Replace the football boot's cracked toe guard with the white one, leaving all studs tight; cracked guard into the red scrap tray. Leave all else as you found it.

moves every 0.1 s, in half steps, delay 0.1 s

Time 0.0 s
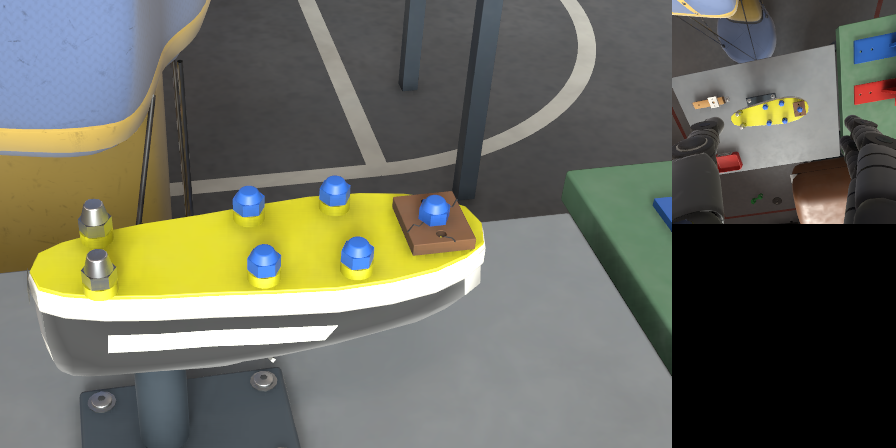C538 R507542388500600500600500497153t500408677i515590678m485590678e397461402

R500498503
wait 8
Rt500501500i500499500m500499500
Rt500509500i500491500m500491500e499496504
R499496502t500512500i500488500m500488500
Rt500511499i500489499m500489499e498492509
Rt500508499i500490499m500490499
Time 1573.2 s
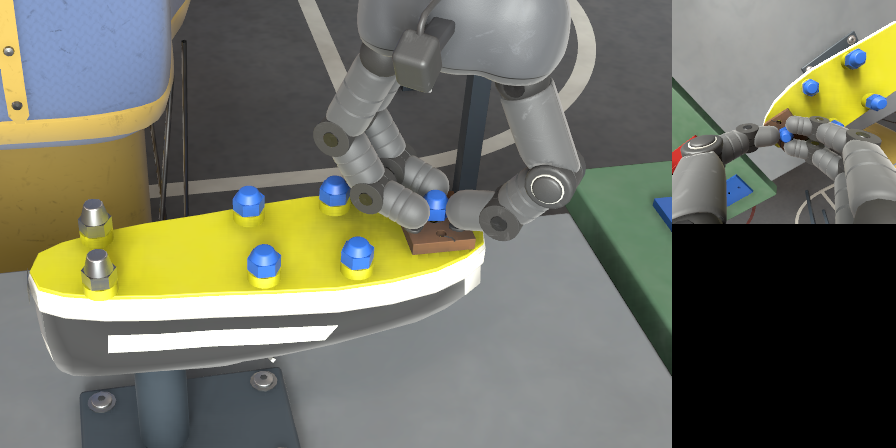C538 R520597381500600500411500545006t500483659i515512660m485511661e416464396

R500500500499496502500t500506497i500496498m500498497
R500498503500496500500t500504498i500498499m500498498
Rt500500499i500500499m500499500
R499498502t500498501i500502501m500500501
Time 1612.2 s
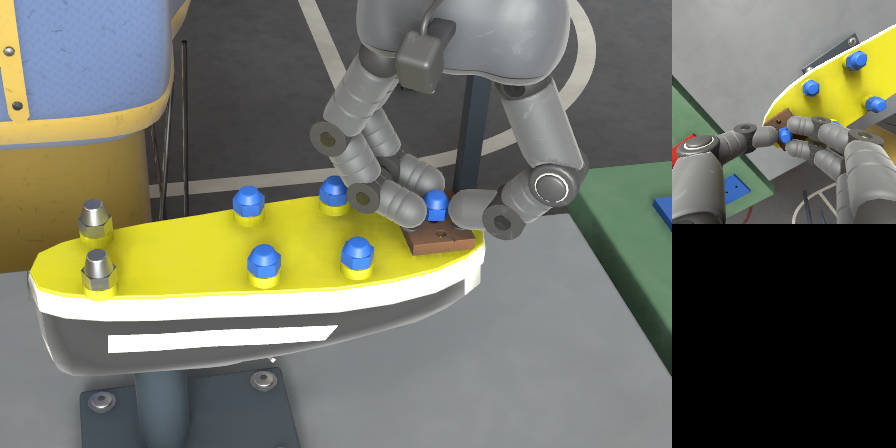C538 R520597381500600500410500543011t500481658i515514660m485514660e416463397

Rm500505500
Rm500501500
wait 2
R500500503498502499500
R503500502498504499500t500505501i500496500m500496500
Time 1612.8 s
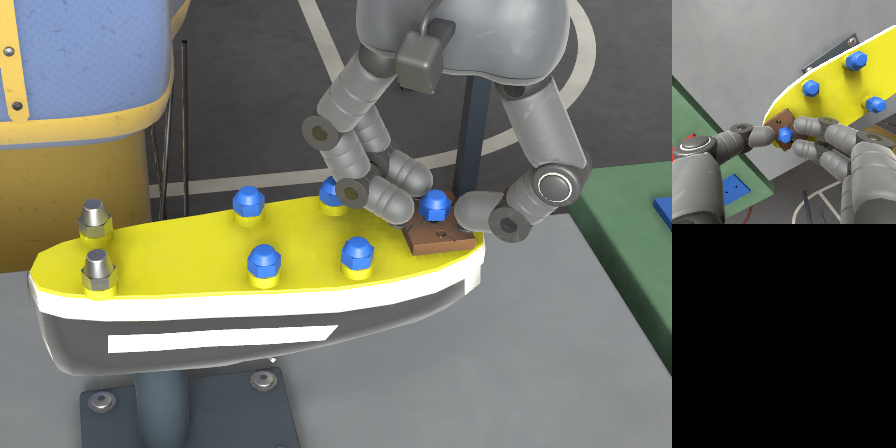C538 R520597381500600500410500543021t500478658i515520660m485521660e416463397

R502498501499504502500i500495500m500495500
Rt500505500i500495500m500495500
R500498503t500504500i500495500m500495500
Rt500503500i500495500m500495500
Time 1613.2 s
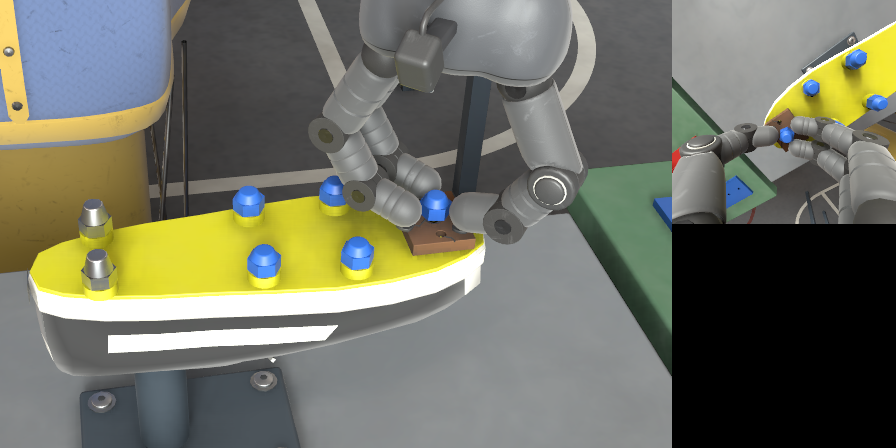C538 R521597380500600499411500545011t500483659i515516660m485516660e417463397

Rt500503500i500495500m500495500
Rt500499500i500495500m500495500
Ri500500499m500494499
Rt500501499i500499499m500499499
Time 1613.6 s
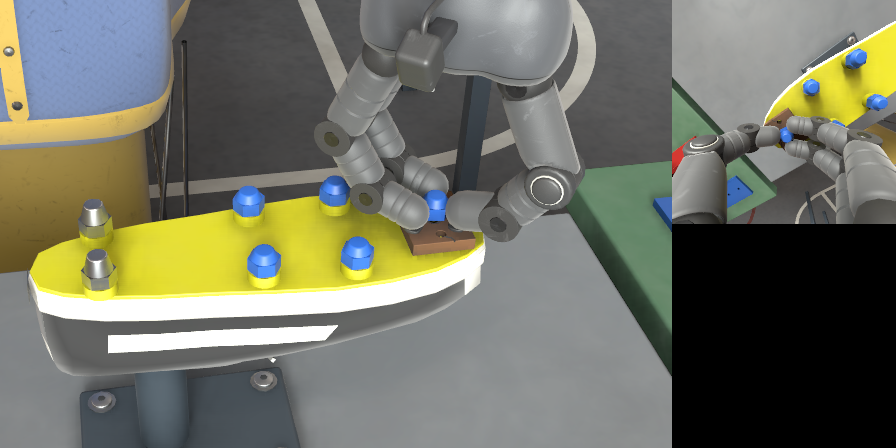C538 R521597381500600499411500545005t500484659i515512661m485512661e417463397

R500498503500498500500t500504497i500498498m500499498
R502498501500496500500t500506497i500496498m500498498
R500498503500496500500t500503499i500497499
Rt500500501i500499500m500499500
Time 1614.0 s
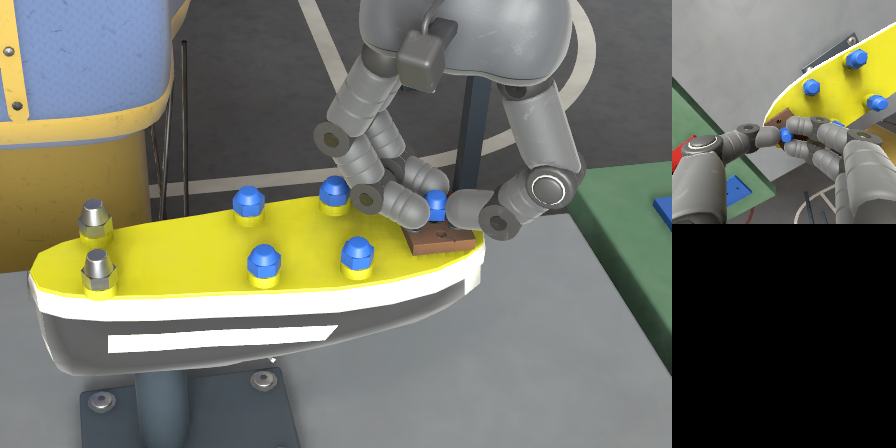C538 R521597381500600500410500543004t500486658i515512660m485511660e417463397

Rt500498500i500501500m500501500
Rt500496500i500503500m500502500
Rt500496500i500504500m500504500
Rt500495500i500505500m500505500
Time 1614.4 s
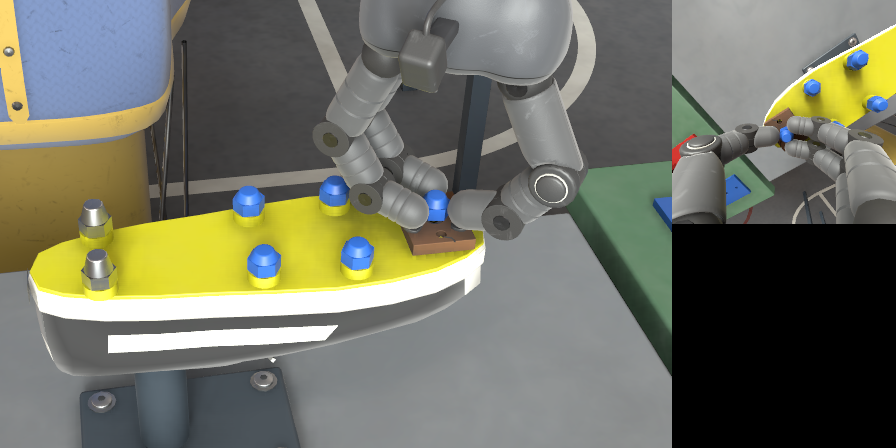C538 R521597381500600500410500543008t500482659i515513660m485513660e417463397

Rt500496500i500508500m500508500
Ri500506500
Ri500503500m500504500
hold
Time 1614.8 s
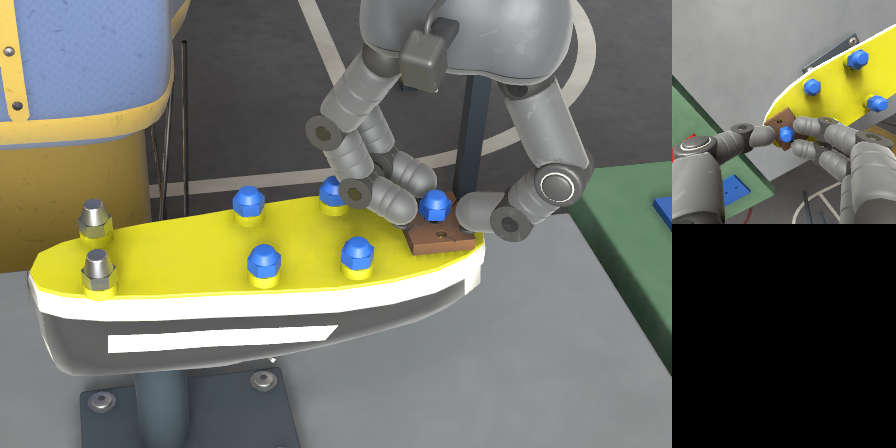C538 R521597381500600500410500543020t500478659i515521660m485520660e417463397

hold
R500498500500502500500
R498498499500504500500t500506500i500495500m500495500
R497498500500504500500
Rt500506500i500495500m500494500
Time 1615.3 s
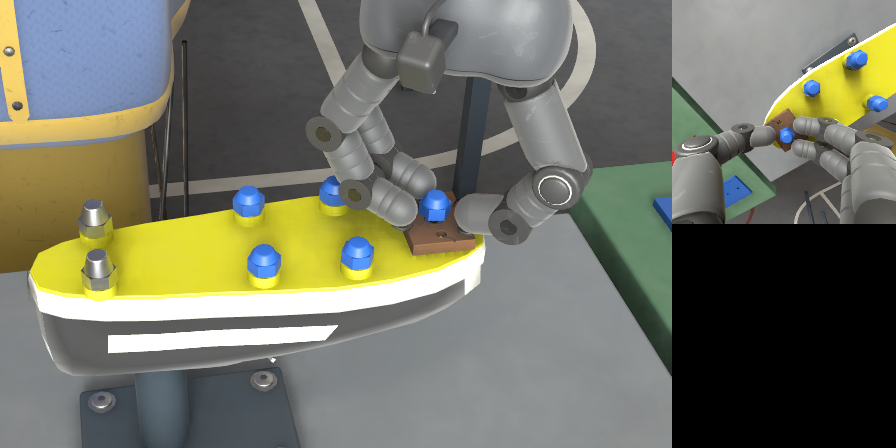C538 R521597380500600500410500544016t500480659i515519660m485519661e417463397

Rt500504500i500495500m500494500
Rt500499500i500495500m500494500
Rt500498500i500495500m500494500
Ri500494499m500494499
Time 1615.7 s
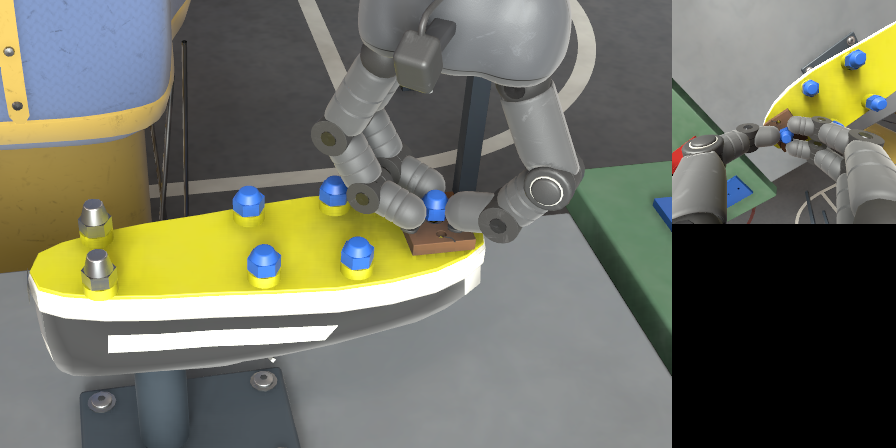C538 R520597380500600500411500545007t500483659i515513660m485513661e417463397

Rt500500499i500498500m500497499
R502498501t500503499i500499499m500498498
R502498501500498500500t500505498i500498498m500497497
R502498501500496500500t500506498i500497498m500495497
Rt500503498m500496498
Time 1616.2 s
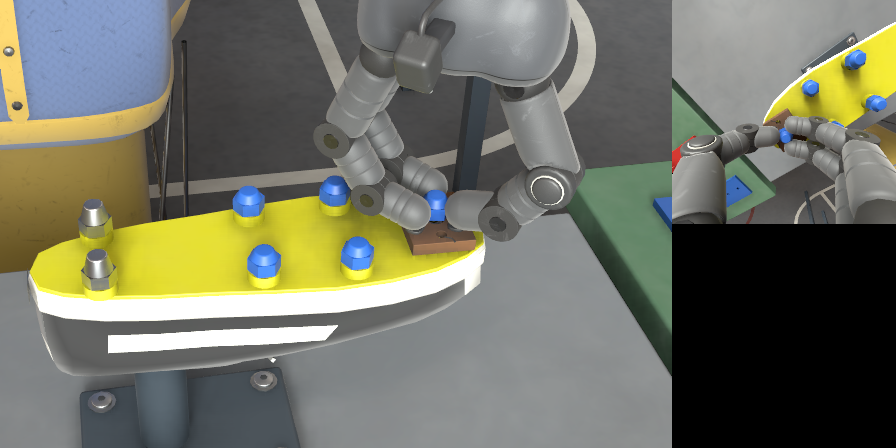C538 R520597381500600500410500543004t500484658i515510660m485511660e417463397

R500496500500498500500t500500499i500499500m500499500
Rt500498500i500501500m500501500
Rt500497500i500503500m500502500
Rt500496500i500504500m500504500
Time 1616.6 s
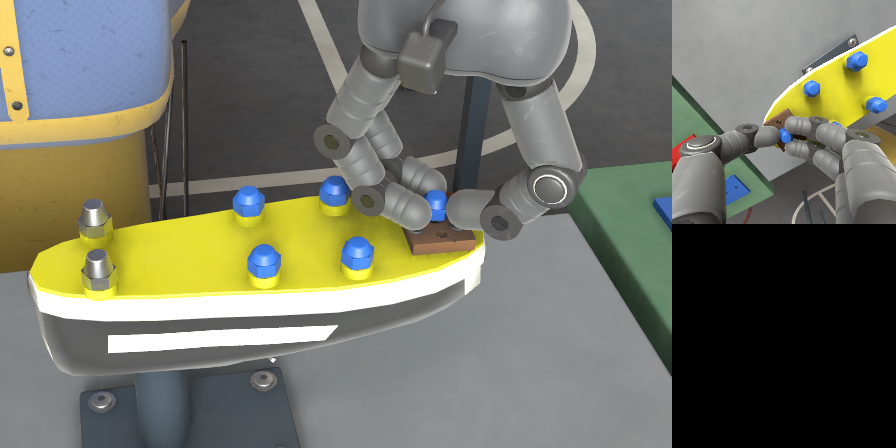C538 R520597380500600500410500543006t500483658i515511660m485512661e417463397

Rt500495500i500505500m500504500
Rt500495500i500509500m500509499
Rt500498500i500507500m500508499
hold
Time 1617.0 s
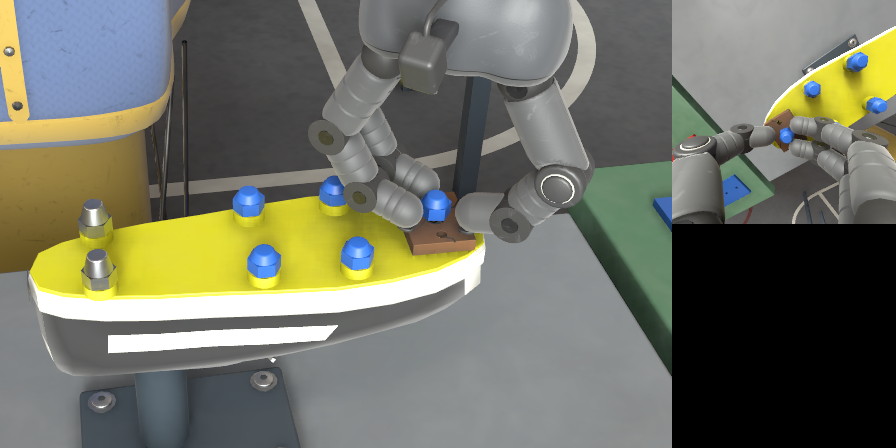C538 R521597380500600500410500543020t500478658i515519660m485520660e417463397

Rm500501500
Rm500499500
Rm500498500
R499500504500502500500
R501500506500504500500t500504500i500496500m500496500
Rt500505500i500495500m500495500
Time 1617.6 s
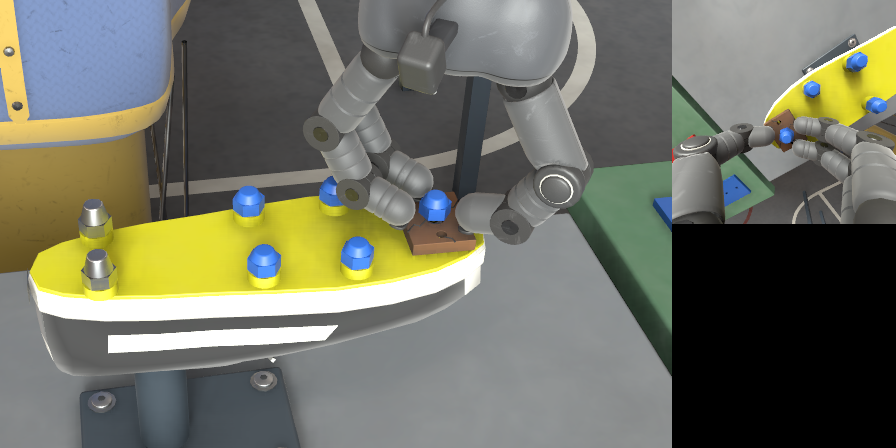C538 R520597381500600500410500544020t500478658i515521660m485521660e417464397

R500498503498502499500i500495500m500495500
Rt500503500i500495500m500495500
R499498502500500500500t500503500i500495500m500495500
Rt500503500i500495500m500495500
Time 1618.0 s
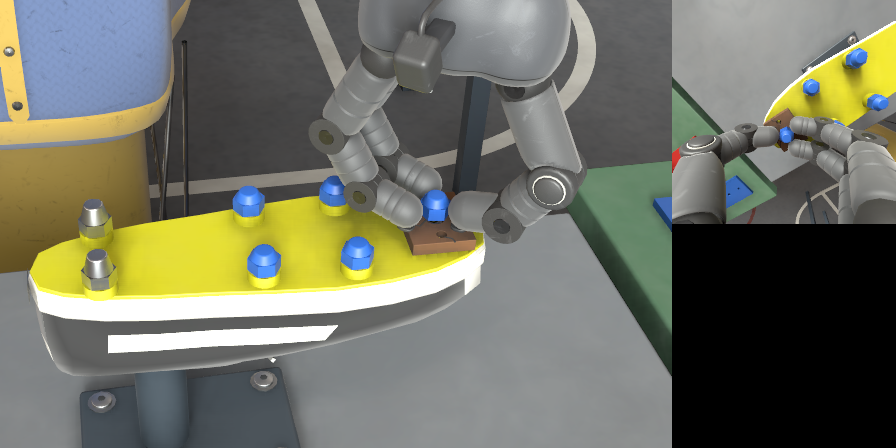C538 R521597381500600499411501545010t500483658i515515660m485516660e417463397

R500498503t500499500i500495500m500495500
Rt500498500i500499500m500495500
Rm500494500
R500498503500498500500t500502499i500498499m500499499
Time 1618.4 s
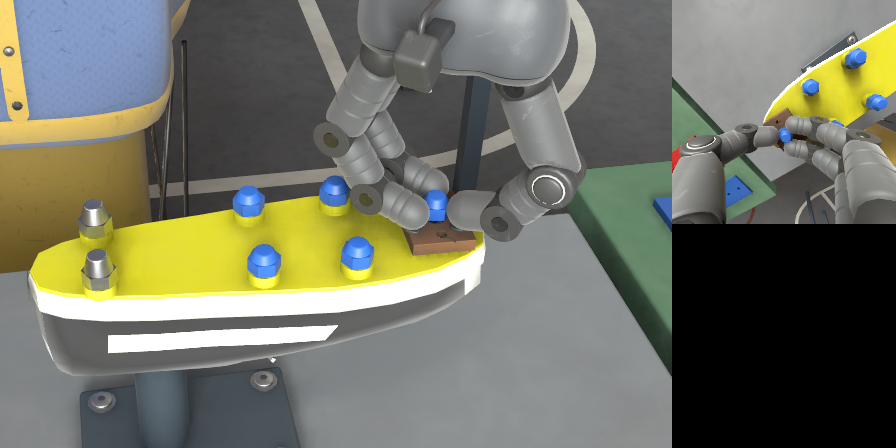C538 R520597381500600500411500545006t500482659i515511661m485510661e417464397

R502498501500496500500t500505498i500497498m500498498
Rt500505498i500496498
R500498503500498500500t500502499i500500499m500501499
Rt500497500i500505499m500506499
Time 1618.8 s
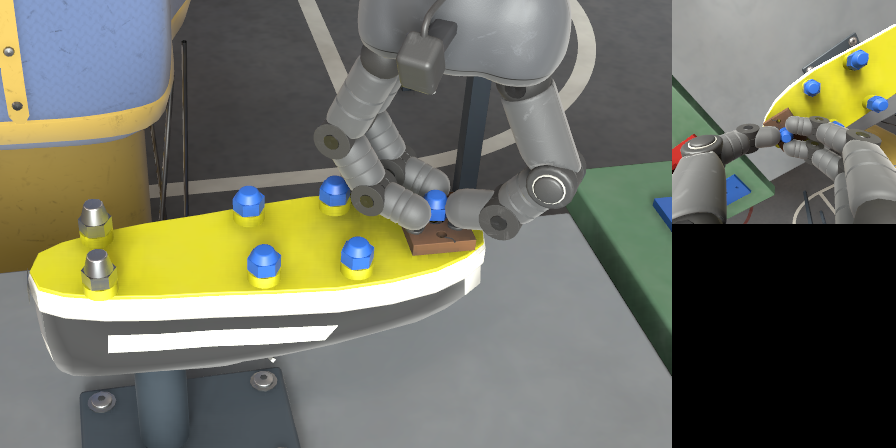C538 R521597381500600500410500543004t500485658i515511660m485511660e417463397

R499498502t500494501i500509500m500509500
Rt500494500i500509500m500509500
hold
Rt500498500
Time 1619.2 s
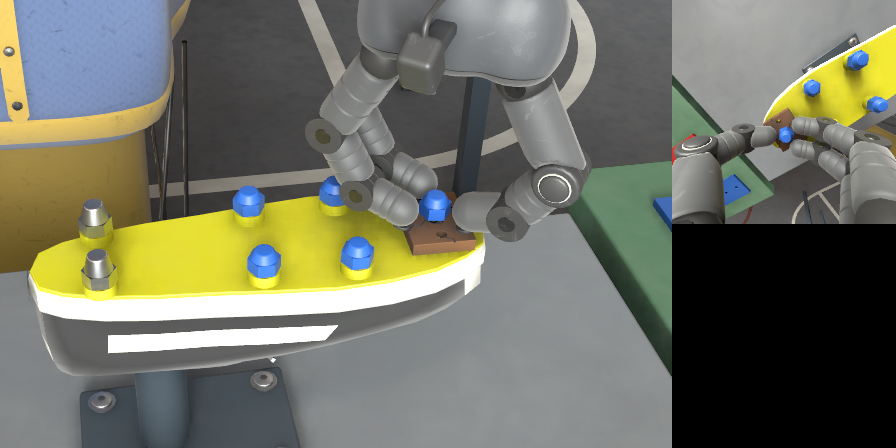C538 R520597381500600500409500543019t500478658i515520660m485520660e417463397

hold
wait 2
R502498501500502500500i500499500
R502496501500506500500t500505500i500496500m500496500
Rt500506500i500495500m500495500
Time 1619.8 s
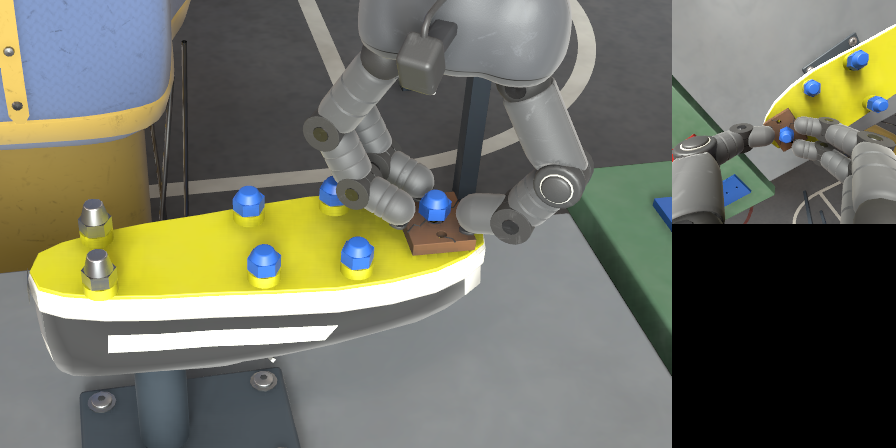C538 R521597381500600500410500544019t500478658i515520660m485520660e417464396

Ri500495500
Rt500503500i500495500m500495500
Rt500503500i500495500m500495500
Rt500503500i500495500m500495500
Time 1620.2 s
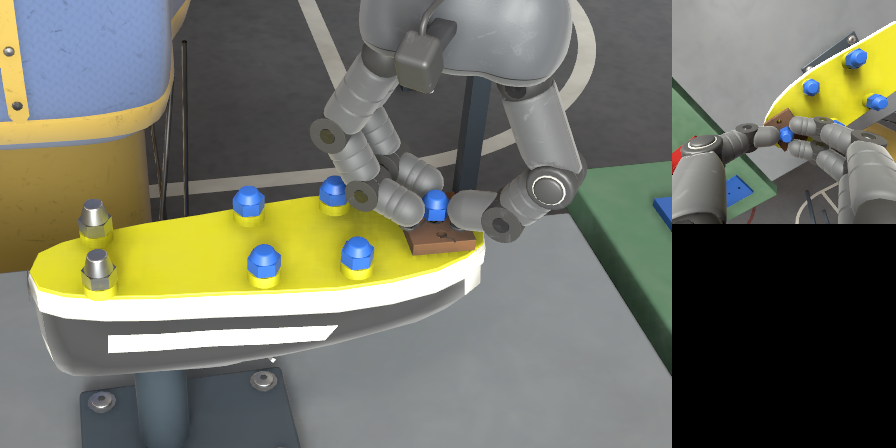C538 R521597381500600500411500545009t500484659i515515660m485515660e417464396

Rt500504500i500495500m500495500
Rt500498500i500501500m500495500
Ri500501500m500495500
R499500502500498500500t500502499i500498499m500499499
R499500502500496500500t500505498i500496499m500498498
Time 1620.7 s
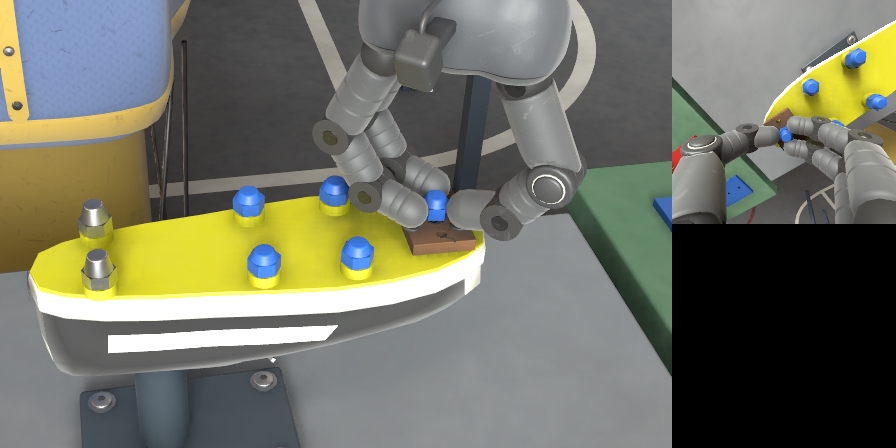C538 R521597381500600500411500545006t500483659i515513660m485511661e417464396

R502498501500496500500i500496498
Rt500502499i500499499m500500499
R499498502t500496500i500505500m500506500
Rt500493500i500508500m500509500
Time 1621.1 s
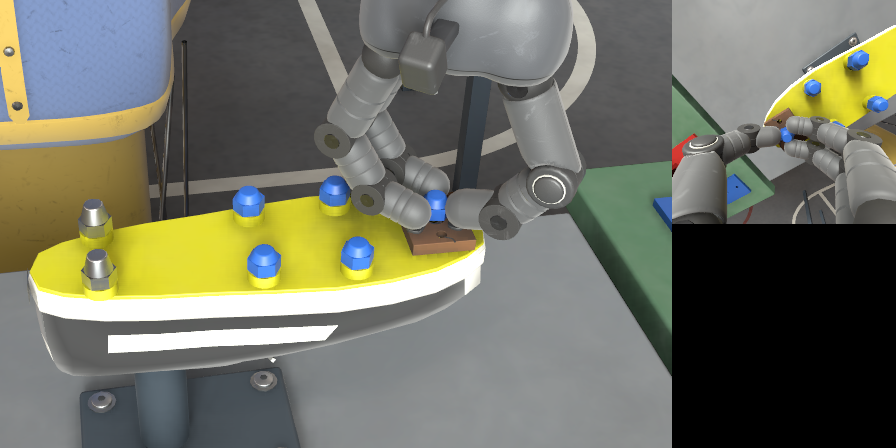C538 R521597381500600500410500543006t500484659i515513660m485512660e417464396

Rt500493500i500509500m500509500
Ri500506500
Rm500502500
hold
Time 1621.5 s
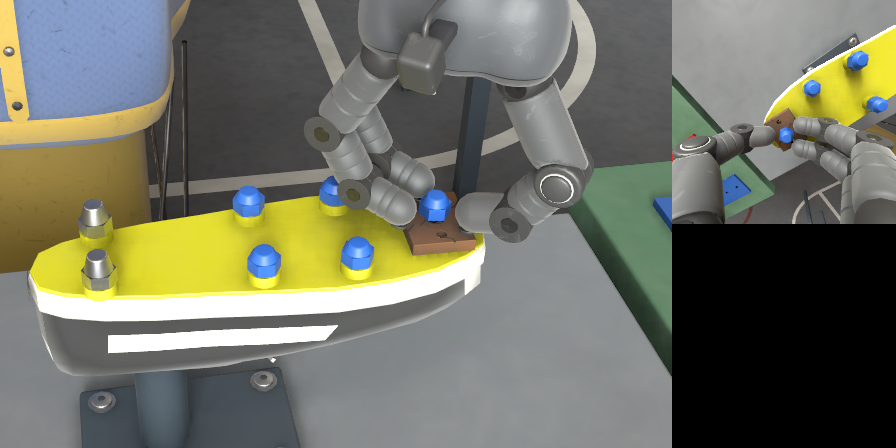C538 R521597381500600500410500543021t500477659i515521660m485521660e417464396

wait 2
R500498503500502500500t500501500
R500498503500504500500t500505500i500496500m500496500
Rt500506500i500495500m500495500
R500498503498502499500i500495500m500495500
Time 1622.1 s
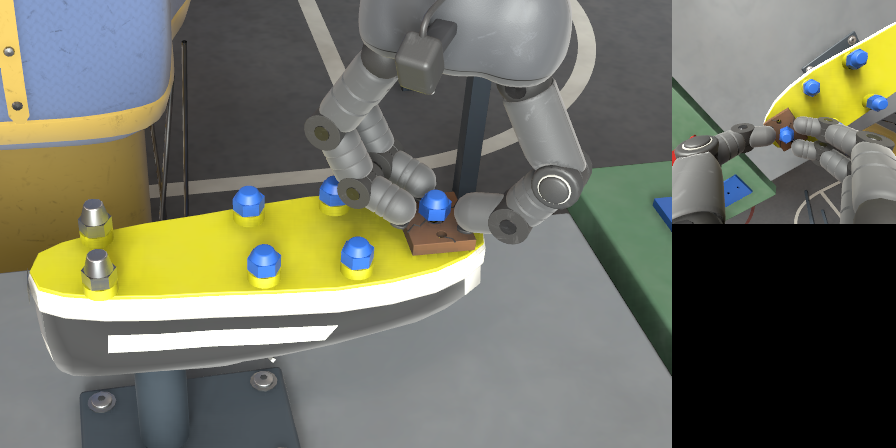C538 R521597381500600500410500544017t500480659i515519660m485519660e417464396

Rt500503500i500495500m500495500
Rt500503500i500495500m500495500
Rt500503500i500495500m500495500
Rt500499500i500495500m500495500
